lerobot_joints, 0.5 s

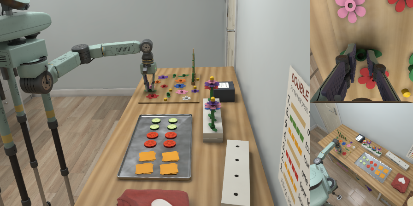R joints -100 95 89 76 85 92 100, 513 538 838, 0 0 -100, 97 24 0, 19. Torso joints 616. Base. Camera 1359 -937 1479, -45 80 -40, 89 46 -7
{"j1.pos": -100.1, "j2.pos": 95.3, "j3.pos": 89.2, "j4.pos": 75.9, "j5.pos": 84.9, "j6.pos": 91.9, "j7.pos": 100.1, "grip.pos": 16, "t1.pos": 615.7, "forward.pos": 0.0, "left.pos": 0.0, "turn_left.pos": 0.0}

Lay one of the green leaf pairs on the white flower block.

{"j1.pos": -92.0, "j2.pos": 100.7, "j3.pos": 85.1, "j4.pos": 74.4, "j5.pos": 80.8, "j6.pos": 97.3, "j7.pos": 106.8, "grip.pos": 12, "t1.pos": 615.8, "forward.pos": 0.0, "left.pos": 0.0, "turn_left.pos": 0.0}
